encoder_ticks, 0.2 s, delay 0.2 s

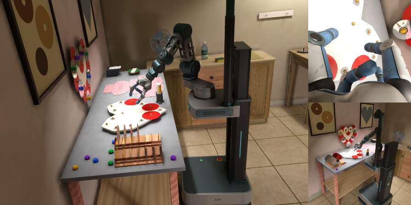R joints 58 -100 4 137 23 1 98, 537 37 114, 68 9 -73, 35 -91 22, 130, tips 0 -75 157, 28 0 157, 0 74 157, 24 0 98. Torso joints 577. Base. Camera 240 1659 793, 9 -91 -41, -99 -6 -9
2705,906,2095,3604,2312,2064,3165,130,0,-75,157,28,0,157,0,74,157,24,0,98,577,0,0,2048

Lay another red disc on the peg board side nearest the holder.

2650,779,2106,3570,2393,2098,2969,130,0,-75,157,28,0,157,0,74,157,23,0,98,577,0,0,2048
